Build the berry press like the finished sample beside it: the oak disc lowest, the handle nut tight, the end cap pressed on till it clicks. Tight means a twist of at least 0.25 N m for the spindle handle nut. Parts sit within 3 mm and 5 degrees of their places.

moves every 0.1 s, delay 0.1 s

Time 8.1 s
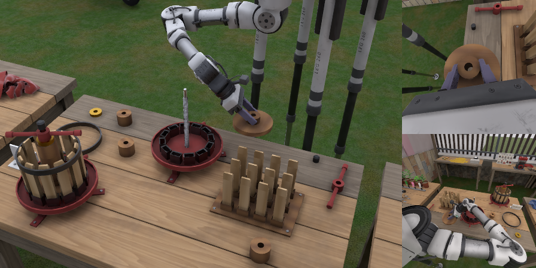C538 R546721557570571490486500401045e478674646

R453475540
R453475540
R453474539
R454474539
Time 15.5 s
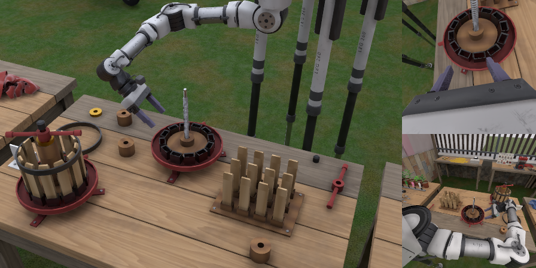C538 R464726562567570477468500405077e477671647

R451513547500514500500
R452513547500513500500
R454512544501512500500
R459510539501511500500
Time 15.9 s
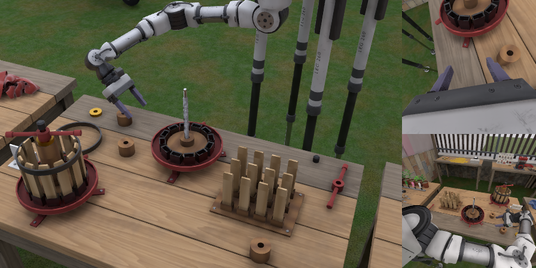C538 R443732581562570464450500413077e480673653

R470508528500509500500
R480505518500506500500
R491502508
R497501502
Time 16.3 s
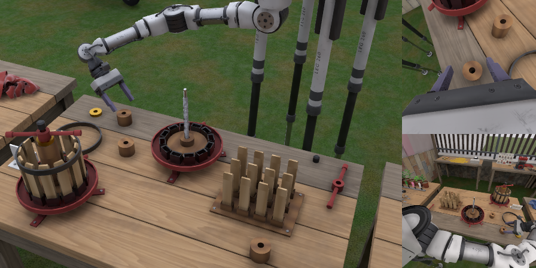C538 R430735594557569456439500421077e479675651

hold
R500500499
hold
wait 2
R501506498500500501500
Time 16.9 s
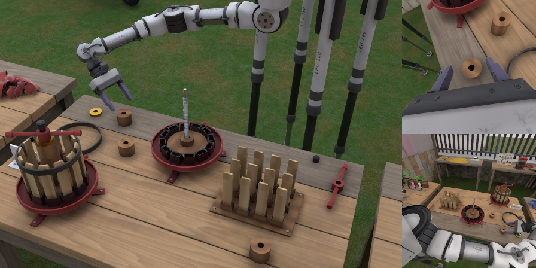C538 R429735594557570457439501421077e479675650

R503514496
R504523495
R504528496500501500500
R502526497
